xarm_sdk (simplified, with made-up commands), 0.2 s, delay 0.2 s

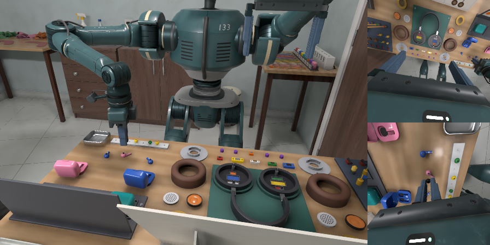R 412 -213 863, 1 0 -100, -98 -20 0, 10. L 494 175 1168, 0 0 -100, 0 -100 0, 110. Base. Camera 1017 75 1268, -87 -15 -47, -17 99 1
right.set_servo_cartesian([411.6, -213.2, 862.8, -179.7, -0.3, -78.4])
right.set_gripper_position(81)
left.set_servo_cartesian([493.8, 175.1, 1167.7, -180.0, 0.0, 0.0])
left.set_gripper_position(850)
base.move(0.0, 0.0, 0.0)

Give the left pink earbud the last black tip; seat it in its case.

right.set_servo_cartesian([411.8, -216.3, 829.9, -179.8, -0.3, -78.4])
right.set_gripper_position(32)
left.set_servo_cartesian([493.9, 175.0, 1167.6, -180.0, 0.0, 0.0])
